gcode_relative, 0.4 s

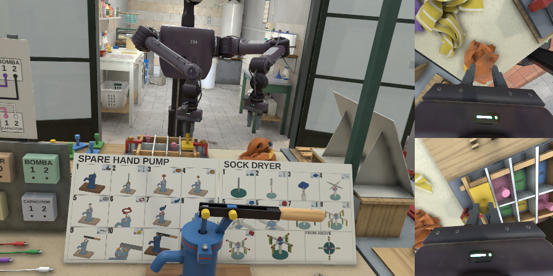R 523 16 149, 0 0 -100, -26 -96 0, 20. L 485 324 195, 0 0 -100, -77 -64 0, 38. Base. Camera 1979 -73 664, -93 12 -34, 9 99 8

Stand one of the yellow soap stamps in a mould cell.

T1 G91 G1 X-0.9 Y-3.6 Z-0.3 A0.0 B0.0 C0.0 S0.0
